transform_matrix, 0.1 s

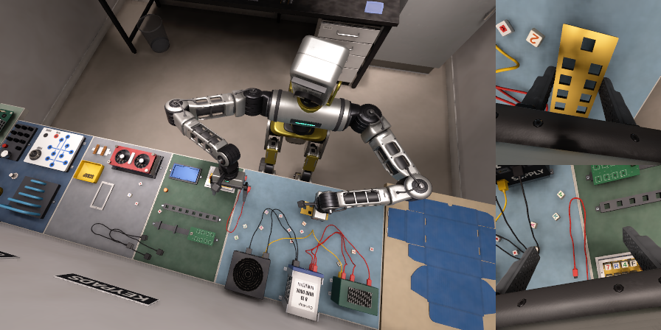R 429 -239 1065, 44 0 -90, 0 -100 0, 110. L 387 125 899, 0 -1 -100, -100 5 0, 57. Base. Camera 597 -85 1935, -33 -12 -94, -21 98 -5
right matrix: 0.898 -0.004 0.439 0.429 -0.005 -1.000 0.001 -0.239 0.439 -0.003 -0.898 1.065; gripper: 0.110
left matrix: -0.054 -0.999 -0.002 0.387 -0.999 0.054 -0.005 0.125 0.005 0.001 -1.000 0.899; gripper: 0.057
base: 0.000 0.000 0.000

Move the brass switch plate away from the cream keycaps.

right matrix: 0.898 -0.004 0.439 0.429 -0.005 -1.000 0.000 -0.239 0.439 -0.003 -0.898 1.064
left matrix: -0.054 -0.999 -0.001 0.407 -0.999 0.054 -0.002 0.170 0.002 0.001 -1.000 0.899; gripper: 0.052
